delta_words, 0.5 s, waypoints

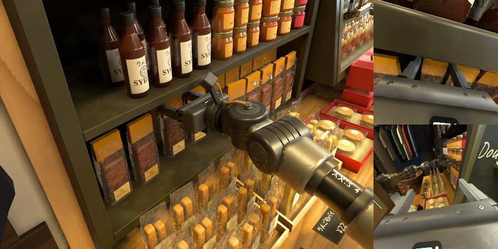R 570 216 871, -75 7 -66, -66 -5 75, 110. L -42 317 581, -70 11 70, 71 0 71, 71. Camera 476, -2 55 83, 100 4 0

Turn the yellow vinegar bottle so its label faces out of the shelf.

R right 0 L right 18 up 22 near 23 tipaway 0
